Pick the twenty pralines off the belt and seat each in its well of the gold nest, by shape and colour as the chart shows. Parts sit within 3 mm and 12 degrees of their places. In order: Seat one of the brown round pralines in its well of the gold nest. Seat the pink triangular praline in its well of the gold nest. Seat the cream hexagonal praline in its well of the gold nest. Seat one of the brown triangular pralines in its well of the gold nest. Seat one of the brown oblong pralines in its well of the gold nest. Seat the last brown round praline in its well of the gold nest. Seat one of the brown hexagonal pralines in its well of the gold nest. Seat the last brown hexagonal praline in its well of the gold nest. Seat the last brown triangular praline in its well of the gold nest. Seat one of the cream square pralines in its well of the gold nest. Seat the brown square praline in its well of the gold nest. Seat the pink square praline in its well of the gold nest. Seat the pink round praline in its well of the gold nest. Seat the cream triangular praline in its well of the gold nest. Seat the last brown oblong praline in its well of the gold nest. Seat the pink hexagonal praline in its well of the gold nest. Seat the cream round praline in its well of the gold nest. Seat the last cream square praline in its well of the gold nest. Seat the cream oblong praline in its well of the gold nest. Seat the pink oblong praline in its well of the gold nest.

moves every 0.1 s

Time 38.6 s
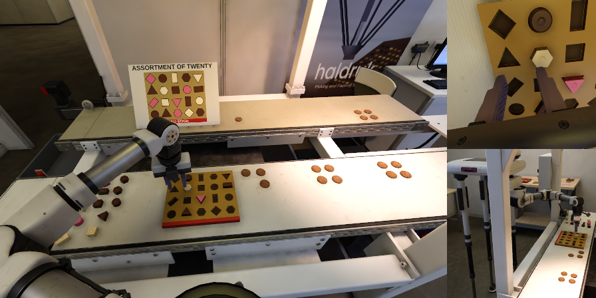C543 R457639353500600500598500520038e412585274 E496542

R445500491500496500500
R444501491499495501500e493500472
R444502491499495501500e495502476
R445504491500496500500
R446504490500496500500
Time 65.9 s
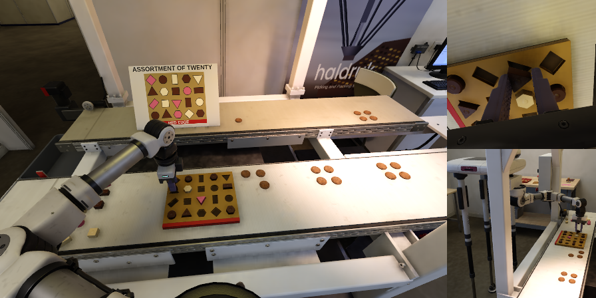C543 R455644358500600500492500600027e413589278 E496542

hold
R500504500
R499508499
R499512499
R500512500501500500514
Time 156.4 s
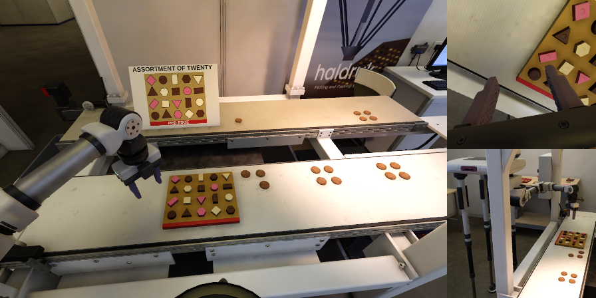C543 R444622338500600500566500575060e408573256 E496542

done
